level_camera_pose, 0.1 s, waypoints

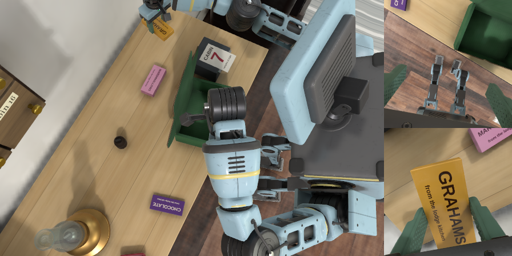R -131 941 704, -2 100 0, -69 -1 -73, 57. L 72 755 217, 0 100 0, 15 0 99, 110. Base. Camera 1104, 0 96 29, 100 0 0
R467735426498600500431499427057 L518689304500600500515500599110 B500500500

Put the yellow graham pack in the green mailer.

R467735426498600500431499427053
